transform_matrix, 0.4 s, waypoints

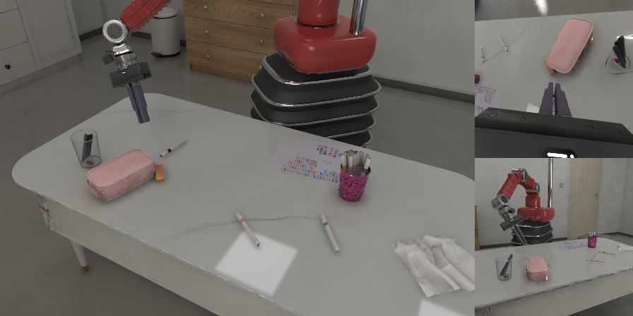R 722 266 143, -13 48 -87, 72 -56 -42, 6. Camera 730 1416 765, -22 -79 -57, -96 27 -1
matrix: 0.682 0.719 -0.134 0.722 0.680 -0.556 0.478 0.266 0.270 -0.417 -0.868 0.143; gripper: 0.006

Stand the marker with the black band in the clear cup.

matrix: 0.726 0.670 -0.157 0.683 0.680 -0.733 0.020 0.277 -0.101 -0.121 -0.987 0.083; gripper: 0.036
